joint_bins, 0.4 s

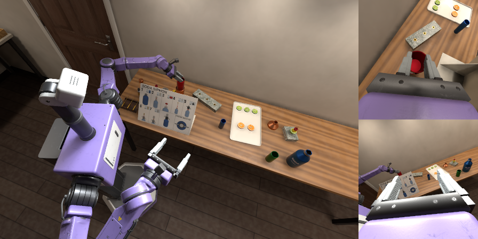R joints 146 74 71 129 118 35 -8, 430 -91 588, 50 84 -22, 85 -53 -6, 94. L joints 99 114 75 99 87 47 -33, 443 634 225, 71 1 -71, 2 -100 1, 33. Torso joints 836. Base. Camera 438 -342 1204, 0 53 -85, 100 3 3

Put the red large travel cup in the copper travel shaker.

128 128 128 128 128 128 128 255 135 122 94 118 143 97 123 99 128 128 128 128
